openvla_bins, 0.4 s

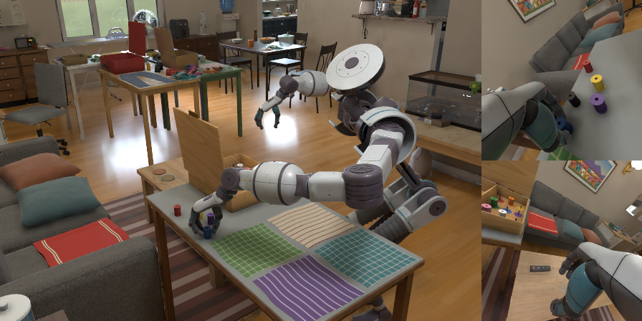R 154 -195 2394, 3 92 40, -100 6 -8, 59, tips 21 18 153, 30 97 155, 6 97 155. L -126 260 1621, 2 92 38, 100 1 -8, 23, tips 22 -36 153, 29 -79 155, 6 -80 154. Base. Camera 915, -3 -92 -40

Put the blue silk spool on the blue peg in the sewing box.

128 128 128 128 128 128 126 128 128 128 128 128 128 128 128 128 128 128 128 128 128 128 39 128 127 128 128 130 127 128 128 128 128 128 128
